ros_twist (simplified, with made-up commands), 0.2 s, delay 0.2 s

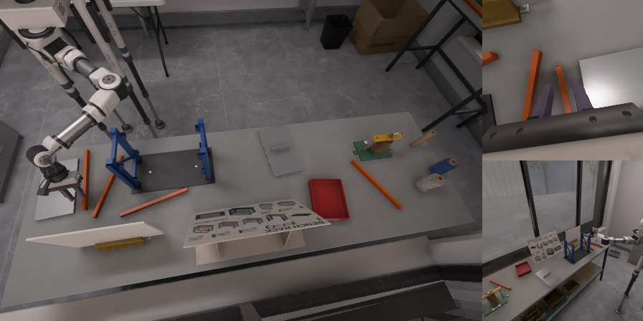R 863 33 65, 38 2 -93, 5 -100 0, 34. Base. Camera 1243 598 981, -42 13 -90, 20 98 5

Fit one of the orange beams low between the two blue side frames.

twist: {linear: {x: -0.088, y: 0.008, z: -0.066}, angular: {x: 0.00, y: 0.00, z: 0.00}}
gripper: {position: 0.034}
cmd_vel: {linear: {x: 0.000, y: 0.000}, angular: {z: 0.00}}
